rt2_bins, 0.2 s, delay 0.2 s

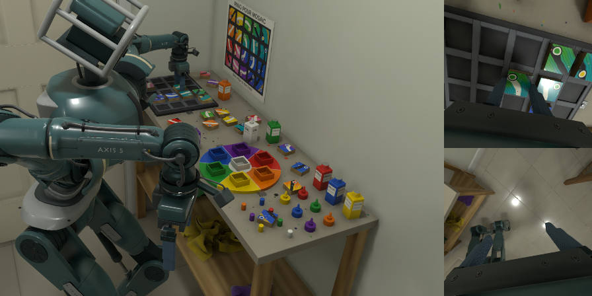R 361 -411 300, 0 0 -100, 0 -100 0, 110. L 65 798 40, 2 4 -100, 59 -81 -2, 47. Base. Camera 513 -1056 923, -11 84 -53, 98 17 7

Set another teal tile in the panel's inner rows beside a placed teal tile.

0 128 128 128 128 128 128 0 128 128 128 128 128 128 111 128 128 128
